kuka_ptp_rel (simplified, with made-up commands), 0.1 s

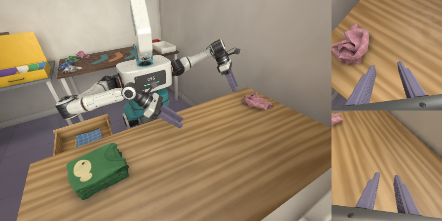R joints 100 46 -80 110 -88 52 13, 526 -24 972, 45 65 -61, 83 -56 0, 33. L joints 150 73 -120 119 -92 102 79, 422 419 976, 38 32 -87, 64 -77 1, 50. Torso joints 193. Base. Camera 1014 -312 1450, -74 34 -59, 45 89 -6

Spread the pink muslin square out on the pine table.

L: PTP_REL {A1 -0.57, A2 2.12, A3 -0.37, A4 -1.00, A5 -1.36, A6 1.02, A7 -0.66}
L: GRIP(47.2)
